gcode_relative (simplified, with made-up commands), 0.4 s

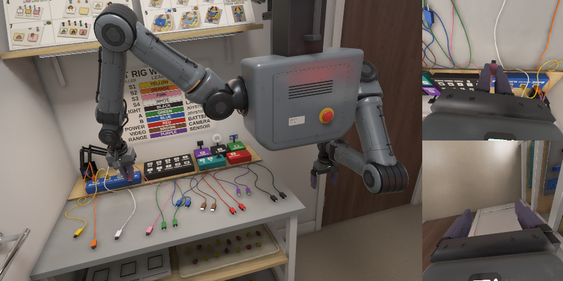R 175 -260 691, 0 0 -100, 0 100 0, 94. L 175 601 929, 22 -4 -98, 16 99 0, 15. Base. Camera -727 391 1431, 90 -13 -41, -19 -98 -10

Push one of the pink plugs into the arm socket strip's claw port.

T2 G91 G1 X60.7 Y8.9 Z7.0 A-2.4 B-15.5 C4.9 S0.0
